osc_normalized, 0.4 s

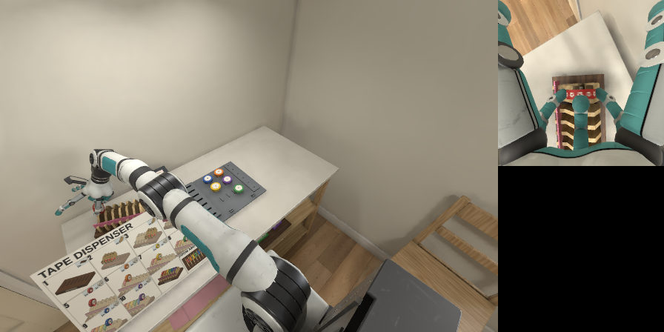R 825 268 889, 11 49 -87, 15 -87 -47, 99, tips 0 -119 127, 112 -37 129, 19 27 148, 12 -17 93, -32 -8 148. Base. Camera 6 132 1599, 54 -50 -68, -67 -74 0

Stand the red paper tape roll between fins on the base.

[-0.013, -0.027, -0.082, 0.172, -0.083, -0.005, -0.06, 0.000, 0.000, 0.000, 0.000, 0.000, 0.000, 0.000, 0.000, 0.000, 0.000, 0.000, 0.000, 0.000, 0.000, 0.000, 0.000, 0.000, 0.000]
